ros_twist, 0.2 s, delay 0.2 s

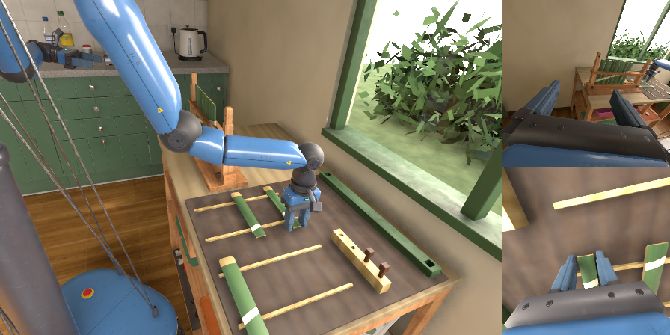R 328 -599 22, 0 0 -100, -77 64 0, 38. L 527 418 294, 54 -83 -14, -84 -55 0, 94. Base. Camera -319 -737 589, 78 35 -52, 45 -89 7

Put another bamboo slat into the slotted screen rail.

right_twist: {linear: {x: 0.000, y: -0.001, z: 0.002}, angular: {x: 0.00, y: 0.00, z: 0.00}}
right_gripper: {position: 0.000}
left_twist: {linear: {x: 0.000, y: 0.000, z: 0.000}, angular: {x: 0.00, y: 0.00, z: 0.00}}
left_gripper: {position: 0.094}
cmd_vel: {linear: {x: 0.000, y: 0.000}, angular: {z: 0.00}}
